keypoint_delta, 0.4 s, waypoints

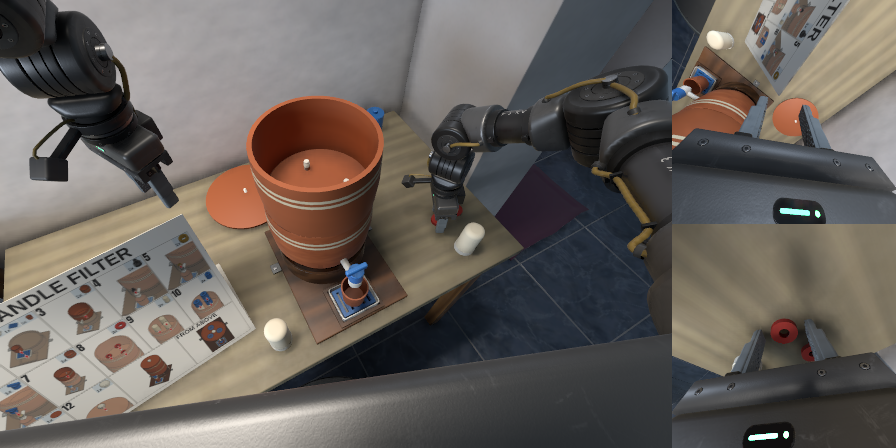R 268 704 470, 13 99 -1, 5 0 100, 56. L -272 386 308, 0 100 0, -84 0 54, 45. Base. Head -7 57. Camera 718, 0 84 54, 100 0 0

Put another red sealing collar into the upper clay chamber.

R500500500501500525499499477 L500500500 B500500500
